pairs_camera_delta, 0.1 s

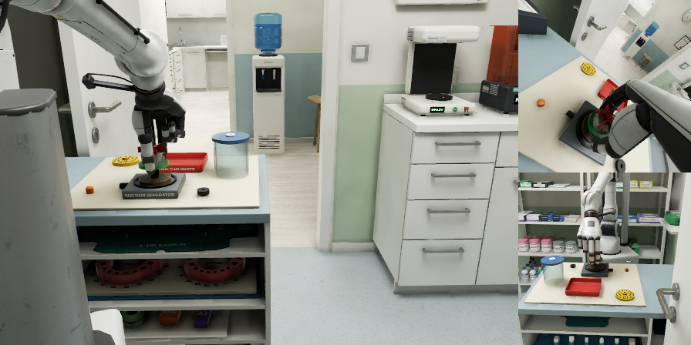R -254 -29 1069, 1 95 31, -4 -31 95, 64, tips 22 23 177, 34 109 178, 9 108 178, -14 57 88, -30 56 79. Base. Camera 397, -1 -95 -32

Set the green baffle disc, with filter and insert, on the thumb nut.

position x=-1 y=-34 z=-11 grip=-15 thumb thumb_x=+1 thumb_y=+14 thumb_z=-2 index index_x=-1 index_y=-8 index_z=-1 middle middle_x=+0 middle_y=-8 middle_z=-2 ring ring_x=+0 ring_y=+1 ring_z=-4 little little_x=+0 little_y=+1 little_z=-3 | base forward=+0 left=+0 turn_left=+0.0
